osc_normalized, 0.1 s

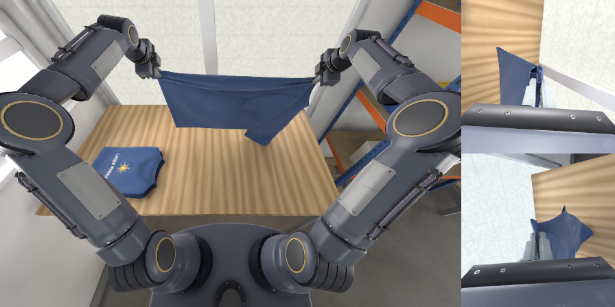R 677 -349 392, 62 0 -79, -79 0 -62, 5. L 677 287 420, 62 0 -79, 79 0 62, 7. Base. Head 0 54. Camera 46 0 754, 58 0 -81, 0 -100 0

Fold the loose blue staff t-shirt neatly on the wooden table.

[0.048, -0.001, 0.058, 0.000, -0.024, 0.001, 1.00, 0.050, -0.002, 0.058, -0.004, -0.031, -0.002, 0.92, 0.000, 0.000, 0.000, 0.000, 0.000]
